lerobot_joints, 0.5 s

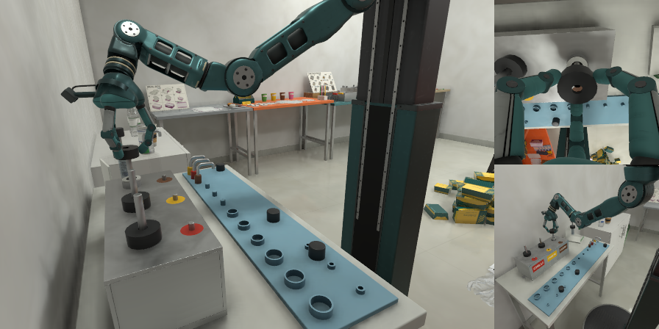R joints 13 50 67 38 -98 121, 646 -62 221, 3 -1 -100, -54 -84 -1, 46, tips 0 -31 152, 28 16 152, -26 15 152. Torso joints 698. Base. Camera 661 612 376, -40 -86 -31, -90 43 -4
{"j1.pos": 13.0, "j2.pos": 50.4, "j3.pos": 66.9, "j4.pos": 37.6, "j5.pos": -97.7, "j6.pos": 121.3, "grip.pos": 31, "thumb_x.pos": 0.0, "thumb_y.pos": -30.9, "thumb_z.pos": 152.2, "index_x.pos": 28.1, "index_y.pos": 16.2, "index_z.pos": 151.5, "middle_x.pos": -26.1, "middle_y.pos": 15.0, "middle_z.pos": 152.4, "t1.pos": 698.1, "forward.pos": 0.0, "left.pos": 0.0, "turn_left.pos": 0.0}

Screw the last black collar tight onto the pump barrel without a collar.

{"j1.pos": 13.0, "j2.pos": 48.0, "j3.pos": 64.3, "j4.pos": 37.3, "j5.pos": -93.5, "j6.pos": 118.1, "grip.pos": 21, "thumb_x.pos": 0.0, "thumb_y.pos": -17.6, "thumb_z.pos": 147.7, "index_x.pos": 13.3, "index_y.pos": 6.3, "index_z.pos": 144.9, "middle_x.pos": -11.0, "middle_y.pos": 5.0, "middle_z.pos": 145.8, "t1.pos": 698.1, "forward.pos": 0.1, "left.pos": 0.0, "turn_left.pos": 0.0}
